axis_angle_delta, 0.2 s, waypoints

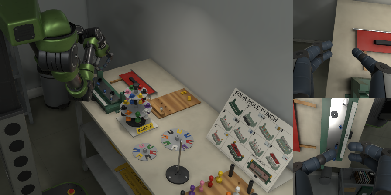R 460 235 1011, -7 -1 -100, -95 -29 7, 20, tips 0 -19 129, 12 18 130, -12 18 130. L 606 472 945, 70 0 -71, 0 -100 0, 40, tips 0 29 146, 12 -28 146, -12 -28 147. Base. Camera -256 -1315 2038, 45 68 -58, 84 -53 2

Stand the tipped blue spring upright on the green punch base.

right position: 0.0 4.5 -6.0; rotation: -0.05 -0.37 0.93 6.2; gripper: 2.0; thumb: 0.0 0.0 0.0; index: 0.0 0.0 0.0; middle: 0.0 0.0 0.0
left position: 0.0 0.0 0.0; gripper: 4.0; thumb: 0.0 0.0 0.0; index: 0.0 0.1 0.0; middle: 0.0 0.0 0.0
base: 0.0 0.0 0.0
